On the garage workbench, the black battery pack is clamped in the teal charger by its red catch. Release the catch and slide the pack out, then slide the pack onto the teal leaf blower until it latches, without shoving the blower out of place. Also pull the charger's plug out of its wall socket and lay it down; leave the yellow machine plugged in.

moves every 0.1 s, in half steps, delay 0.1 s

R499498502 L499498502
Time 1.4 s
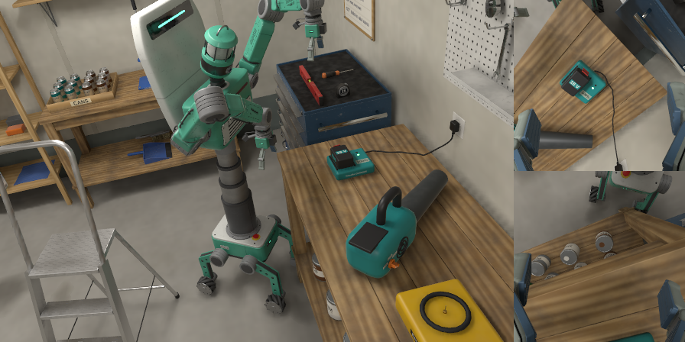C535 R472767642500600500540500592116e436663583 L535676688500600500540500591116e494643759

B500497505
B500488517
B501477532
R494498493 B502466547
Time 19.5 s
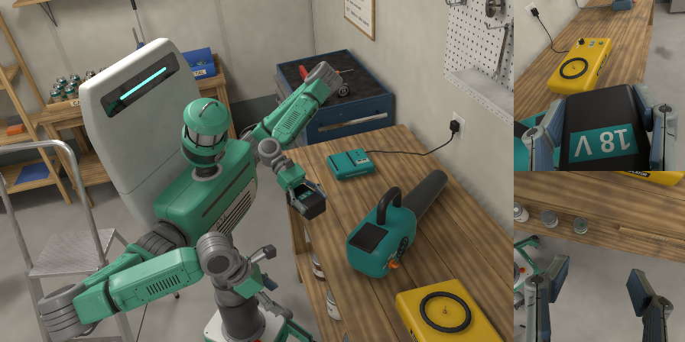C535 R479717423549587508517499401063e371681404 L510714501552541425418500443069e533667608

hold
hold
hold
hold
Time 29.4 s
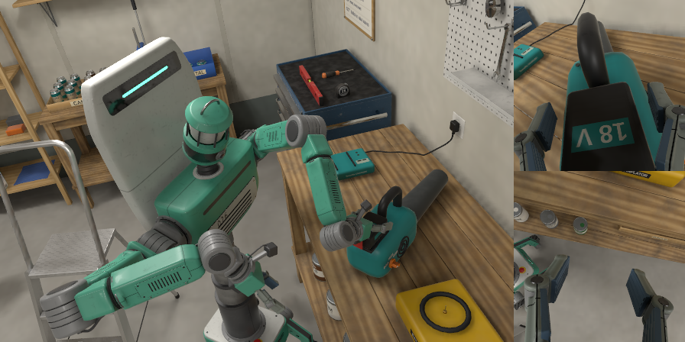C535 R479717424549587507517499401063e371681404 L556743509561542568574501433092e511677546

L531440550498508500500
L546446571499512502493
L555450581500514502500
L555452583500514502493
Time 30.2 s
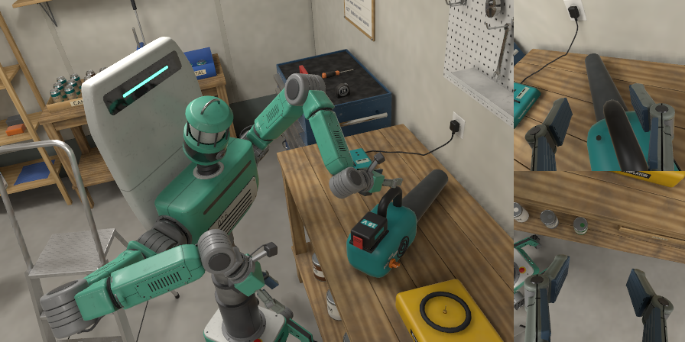C535 R479717424549587507517499401063e370682403 L572723533570544557563501422063e515656576

L558492585498514500500
L558506587499514502500
L559514589500514502500
L559516591500514500500
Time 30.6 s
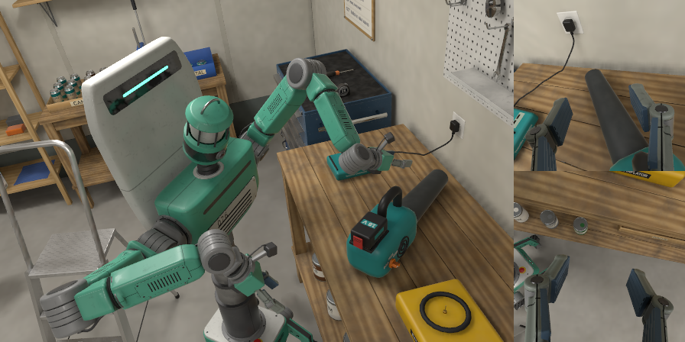C535 R479717424549587507517499401063e370682403 L587720553575545548554501416062e518653596

L559516589498514500500
L561516588499514502500
L561514588499514502500
L559516589499514502500
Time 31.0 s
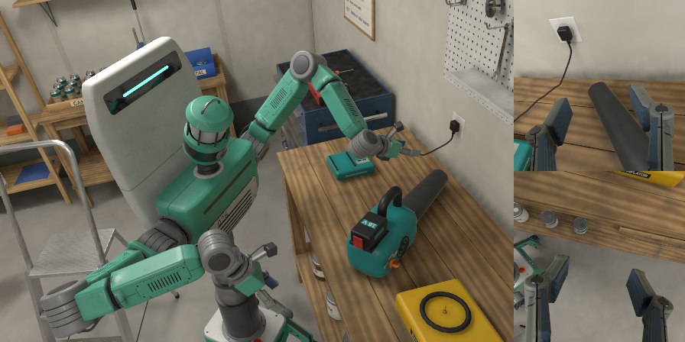C535 R479717424549587507517499401063e370682403 L600724572579546540545502411062e522655615

L559516589498514500500
L559516591498514500500
L559516589498514500500
L559516589500514502500
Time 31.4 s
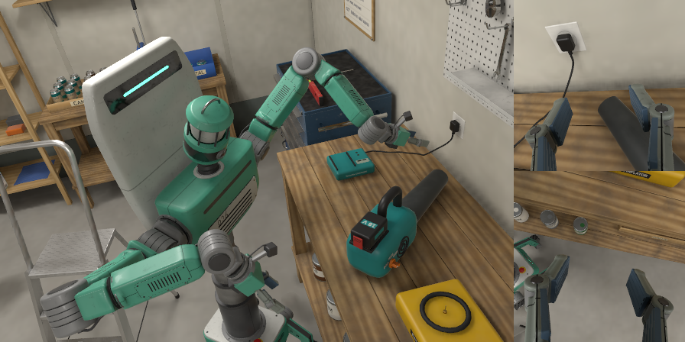C535 R479717424549587507517499401063e370682403 L613728591582548531535501406062e523661633

L561516588500512502500
L558514587498512500500
L556514585498514500500
L553514582498514500500
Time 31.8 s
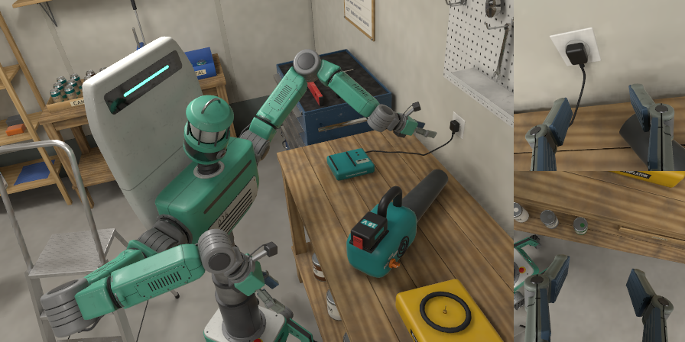C535 R479717424549587507517499401063e370682403 L627732609584549523526501403062e523670649

L542510564500510500500
L526504541500506500500
L513498519
L501496506
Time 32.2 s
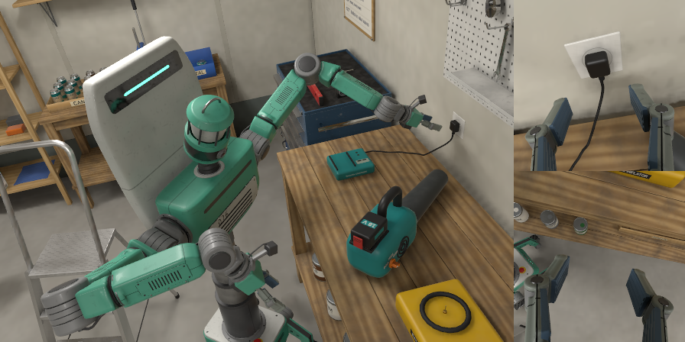C535 R479717424549587507517499401063e370682403 L636735623585550516518501402062e523677656

hold
hold
hold
hold
hold
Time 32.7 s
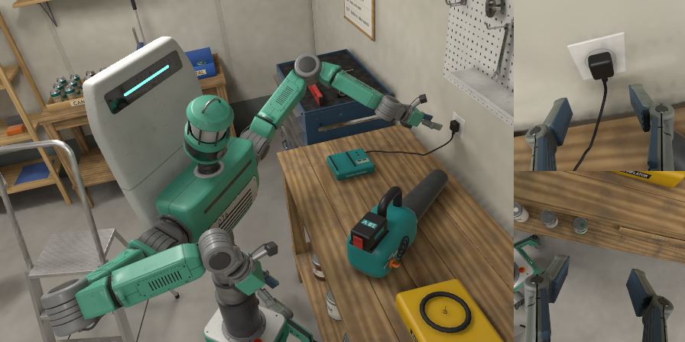C535 R479717424549587507517499401063e370682403 L637735624585550516518501402062e523677657

L495494497
hold
L497494497
hold
hold
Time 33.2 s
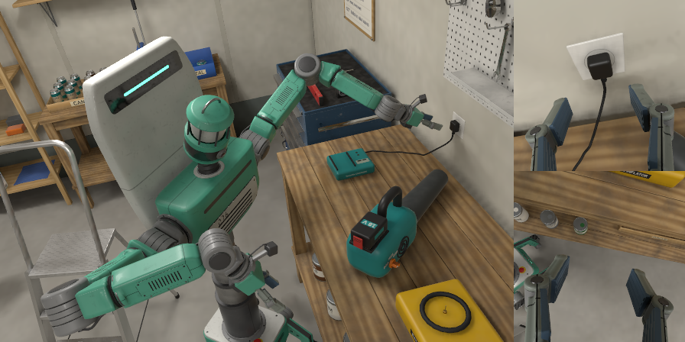C535 R479717424549587507517499401063e370682403 L637735624585550516518501402062e523677657

L509500502
L521506503
L540516505
L555522507498502500500
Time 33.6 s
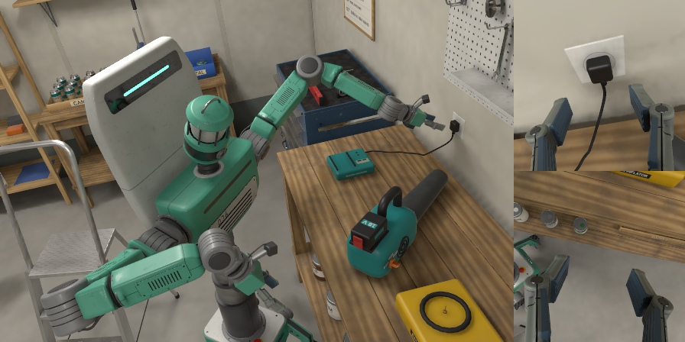C535 R479717424549587507517499401063e370682403 L640736624585550516518501402062e525677655

L558520509
L551516508500500498500
L538510505
L528506505
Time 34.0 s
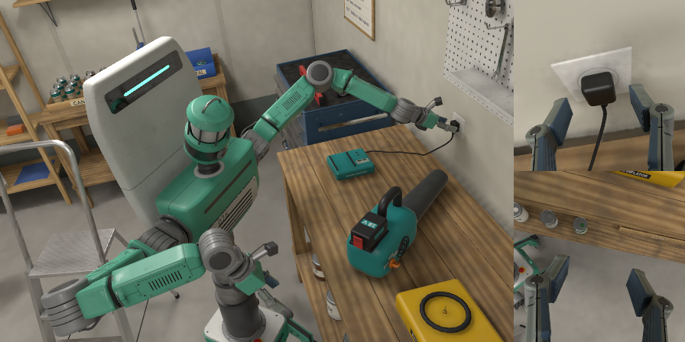C535 R480717424549587507517499401063e370682403 L652741626585551515518500402062e532682648

L519500504
L511498502
hold
L498496500
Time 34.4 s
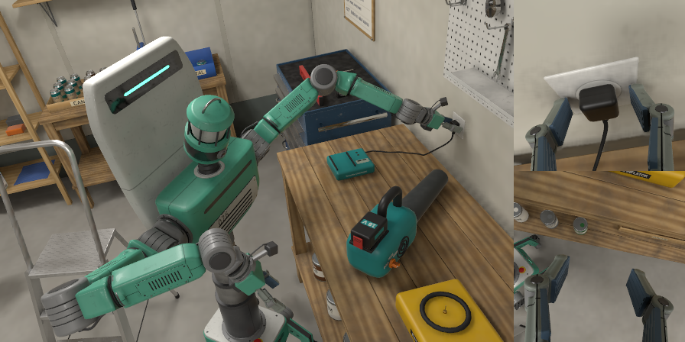C535 R479717424549587507517499401063e370682403 L657743626585550515518500402062e535684645

L496494501500500500460
L496496499500500500460
L498496499500500498460
hold
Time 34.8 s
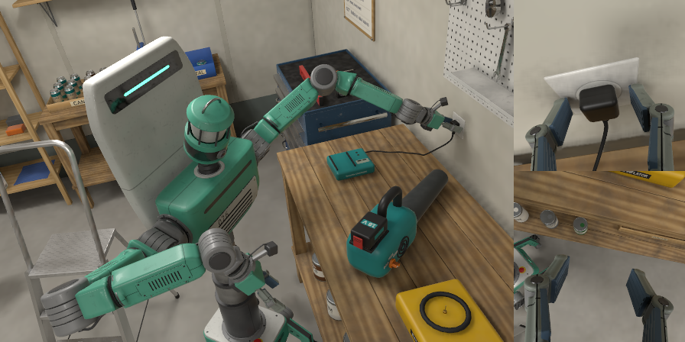C535 R479717424549587507517499401063e370682403 L657743626585550515517500402061e536684644

L496496501500500500460
L496494499500500500464
hold
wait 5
L490492500
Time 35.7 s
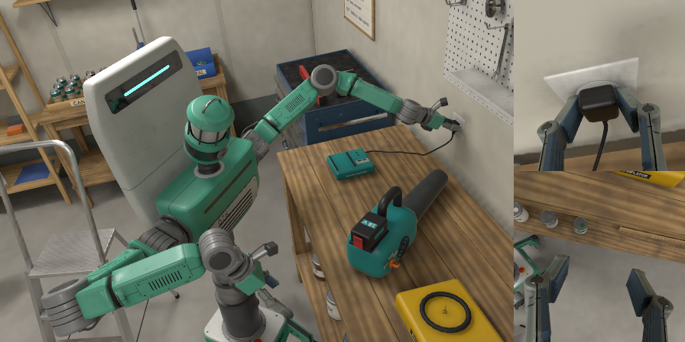C535 R479717424549587507517499401063e370682403 L657743626585550515518500402036e536685645

L485492497
L474492496
L466492494
L457492492
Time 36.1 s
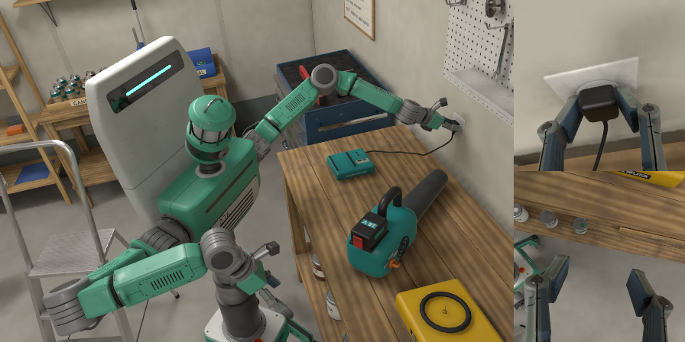C535 R480717425549587507517499401063e370682403 L657743626586550515517500402036e535684646

L453492491e486488512
L455492492e486488512
L463496493
L472500496
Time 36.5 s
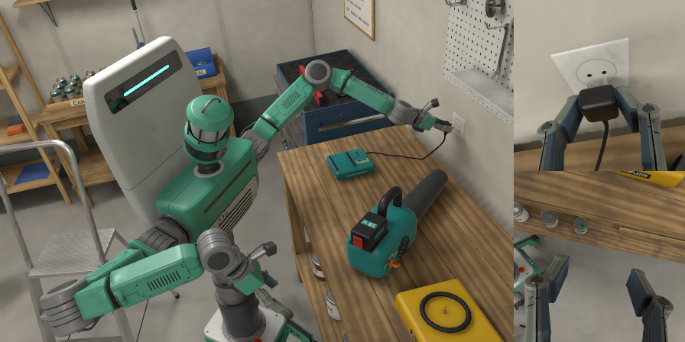C535 R479716424549587507517499401063e370683403 L649742625586549515518500402036e531682650

L477498499
L485498499
hold
L498496499
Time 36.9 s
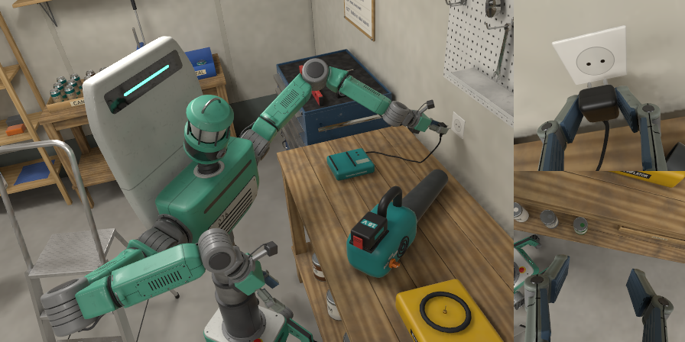C535 R479717424549587507517499401063e370682403 L645743624585550515518500402036e529681653

hold
hold
hold
L494502499501504504500
L490510500502508510500
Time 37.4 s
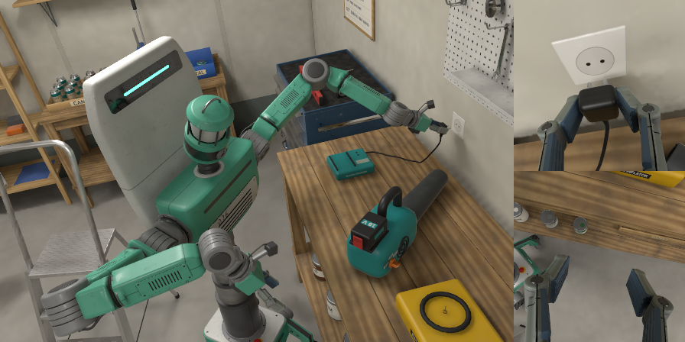C535 R479717424549587507517499401063e370682403 L645743624585550515517500402036e529681653

L485520499502512518500
L480528501504516526500
L478532501507518529500
L478534501507520529500
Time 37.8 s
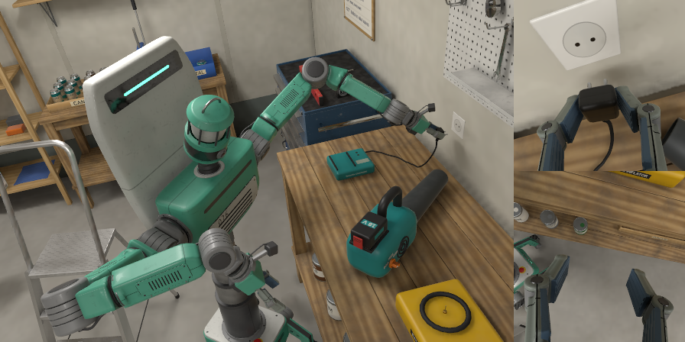C535 R479717424549587507517499401063e370682403 L642748624579560509509503400036e529679651

L477536499506520532500
L478536501506520532500
L477538499506520532500
L477540499506522532500
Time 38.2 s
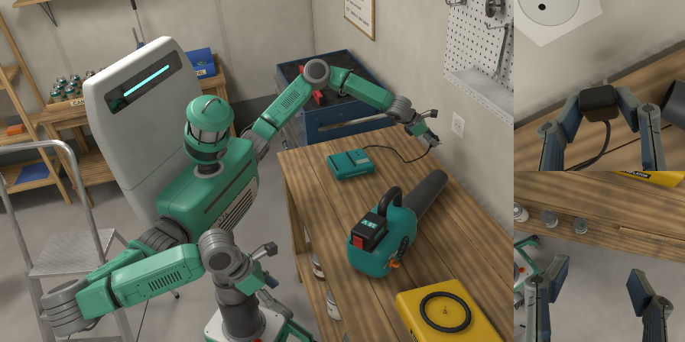C535 R479717424549587507517499401063e370682403 L638757624563578501491508401036e530681651

L477536499506522532500
L476536502505522530500
L476536502505520530500
L476536502508520531500
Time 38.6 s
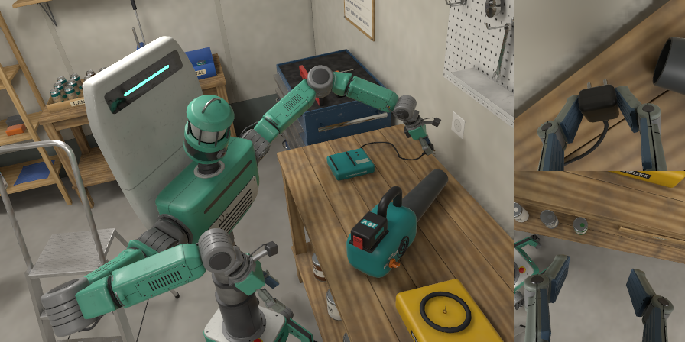C535 R479717424549587507517499401063e370682403 L634765624545589496476508403036e533690654

L477534499508522531500
L479534499505520530500
L478534501505518528500
L478532501504518526500
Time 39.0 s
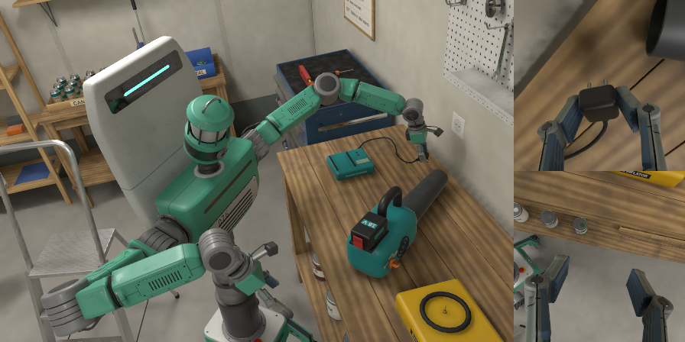C535 R479717424549587507517499401063e370682403 L629775625521598495458504409036e538696649

L484530500505514519500
L489530498503508512500
L494528499
L494522499
